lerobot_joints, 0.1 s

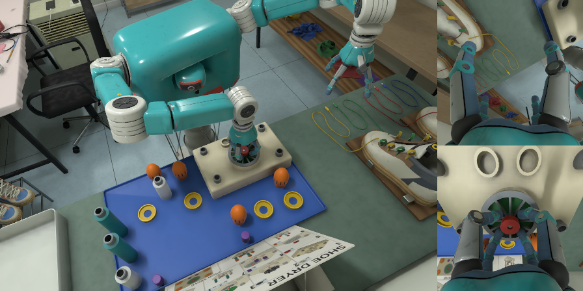R joints 104 31 -87 91 -76 79 -134, 442 -21 914, 0 0 -100, 84 54 0, 38, tips 0 -25 123, 26 0 123, 0 26 123, -26 0 123. L joints 106 63 -77 77 -71 104 -52, 521 298 1085, 0 0 -100, 0 -100 0, 126, tips 0 73 123, 73 0 123, 0 -73 123, -73 0 123. Torso joints 367. Base. Camera 867 -316 1631, -54 27 -80, 54 84 -9
{"right_j1.pos": 104.0, "right_j2.pos": 30.6, "right_j3.pos": -86.5, "right_j4.pos": 90.6, "right_j5.pos": -76.2, "right_j6.pos": 78.9, "right_j7.pos": -134.1, "right_grip.pos": 30, "right_thumb_x.pos": 0.0, "right_thumb_y.pos": -25.2, "right_thumb_z.pos": 122.9, "right_index_x.pos": 25.8, "right_index_y.pos": 0.0, "right_index_z.pos": 122.8, "right_middle_x.pos": 0.0, "right_middle_y.pos": 25.9, "right_middle_z.pos": 123.5, "right_ring_x.pos": -25.6, "right_ring_y.pos": 0.0, "right_ring_z.pos": 123.0, "left_j1.pos": 105.7, "left_j2.pos": 63.2, "left_j3.pos": -76.6, "left_j4.pos": 76.9, "left_j5.pos": -71.2, "left_j6.pos": 103.7, "left_j7.pos": -51.5, "left_grip.pos": 100, "left_thumb_x.pos": 0.0, "left_thumb_y.pos": 72.7, "left_thumb_z.pos": 123.1, "left_index_x.pos": 72.8, "left_index_y.pos": 0.0, "left_index_z.pos": 123.1, "left_middle_x.pos": 0.0, "left_middle_y.pos": -72.8, "left_middle_z.pos": 123.1, "left_ring_x.pos": -72.8, "left_ring_y.pos": 0.0, "left_ring_z.pos": 123.1, "t1.pos": 366.8, "forward.pos": 0.0, "left.pos": 0.0, "turn_left.pos": 0.0}

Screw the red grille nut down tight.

{"right_j1.pos": 103.3, "right_j2.pos": 30.6, "right_j3.pos": -85.7, "right_j4.pos": 90.5, "right_j5.pos": -76.8, "right_j6.pos": 79.5, "right_j7.pos": -143.5, "right_grip.pos": 30, "right_thumb_x.pos": 0.0, "right_thumb_y.pos": -24.4, "right_thumb_z.pos": 122.9, "right_index_x.pos": 25.9, "right_index_y.pos": 0.0, "right_index_z.pos": 122.8, "right_middle_x.pos": 0.0, "right_middle_y.pos": 26.0, "right_middle_z.pos": 123.4, "right_ring_x.pos": -25.7, "right_ring_y.pos": 0.0, "right_ring_z.pos": 122.9, "left_j1.pos": 105.7, "left_j2.pos": 63.2, "left_j3.pos": -76.6, "left_j4.pos": 76.9, "left_j5.pos": -71.2, "left_j6.pos": 103.7, "left_j7.pos": -51.5, "left_grip.pos": 100, "left_thumb_x.pos": 0.0, "left_thumb_y.pos": 72.7, "left_thumb_z.pos": 123.1, "left_index_x.pos": 72.8, "left_index_y.pos": 0.0, "left_index_z.pos": 123.1, "left_middle_x.pos": 0.0, "left_middle_y.pos": -72.8, "left_middle_z.pos": 123.1, "left_ring_x.pos": -72.8, "left_ring_y.pos": 0.0, "left_ring_z.pos": 123.1, "t1.pos": 366.8, "forward.pos": 0.0, "left.pos": 0.0, "turn_left.pos": 0.0}
